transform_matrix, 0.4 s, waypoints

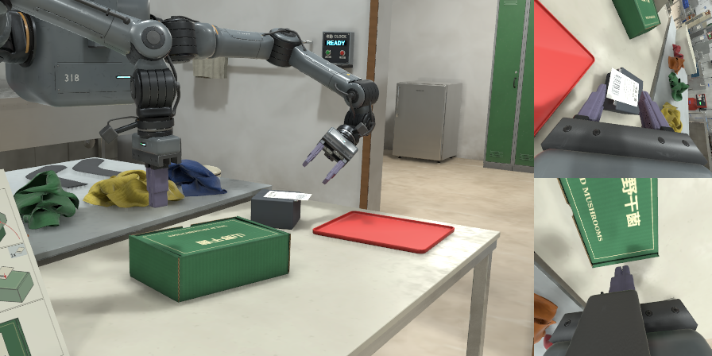R 517 -110 172, 0 4 -100, 100 -2 0, 1. L 339 489 139, 7 -83 -55, -64 -46 62, 58. Base. Camera 1584 -776 465, -74 65 -19, 65 76 3
right matrix: 0.015 1.000 -0.002 0.517 0.999 -0.015 0.045 -0.110 0.045 -0.003 -0.999 0.172; gripper: 0.001
left matrix: 0.768 -0.636 0.070 0.339 -0.310 -0.465 -0.830 0.489 0.560 0.616 -0.554 0.139; gripper: 0.058
base: 0.000 0.000 0.000

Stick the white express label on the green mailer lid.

right matrix: 0.016 1.000 -0.002 0.517 0.999 -0.016 0.044 -0.110 0.044 -0.003 -0.999 0.172; gripper: 0.005
left matrix: 0.769 -0.636 0.070 0.343 -0.310 -0.465 -0.830 0.443 0.560 0.616 -0.554 0.097
